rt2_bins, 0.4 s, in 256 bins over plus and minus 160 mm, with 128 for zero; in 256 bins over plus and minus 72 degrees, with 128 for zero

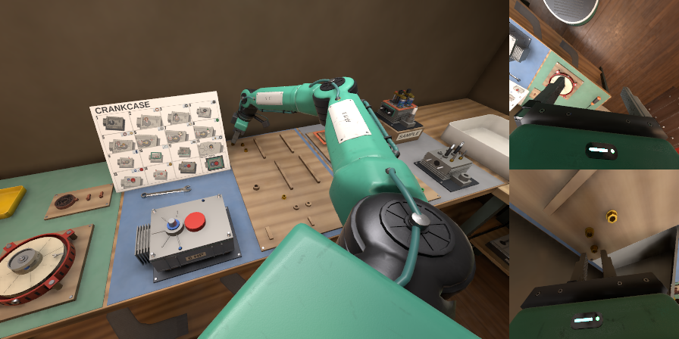R 713 -618 38, 35 18 -92, -54 84 -4, 26. L 465 315 429, 0 0 -100, 0 100 0, 110. Base. Head -49 42. Camera 110 -64 597, 49 -55 -68, -75 -66 0

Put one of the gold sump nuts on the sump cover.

0 132 130 113 129 129 128 196 128 128 128 128 128 128 0 128 128 128 128 128
